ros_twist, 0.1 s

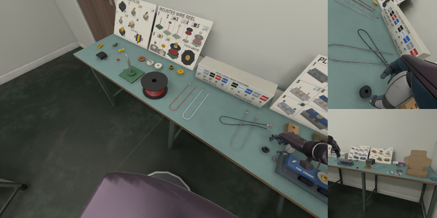R 449 -344 69, 0 0 -100, 86 51 0, 24, tips 13 14 104, 13 65 105, 5 37 63, -8 34 56, -18 33 50. Base. Camera 115 25 599, 51 22 -83, 40 -92 0

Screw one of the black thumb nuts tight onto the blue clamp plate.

twist: {linear: {x: 0.004, y: 0.000, z: -0.117}, angular: {x: 0.00, y: 0.00, z: 0.00}}
gripper: {position: 0.025}
thumb: {thumb_x: 0.000, thumb_y: 0.000, thumb_z: 0.000}
index: {index_x: 0.000, index_y: 0.000, index_z: 0.000}
middle: {middle_x: 0.000, middle_y: 0.000, middle_z: 0.000}
ring: {ring_x: 0.000, ring_y: 0.000, ring_z: 0.000}
little: {little_x: 0.000, little_y: 0.000, little_z: 0.000}
cmd_vel: {linear: {x: 0.000, y: 0.000}, angular: {z: 0.00}}
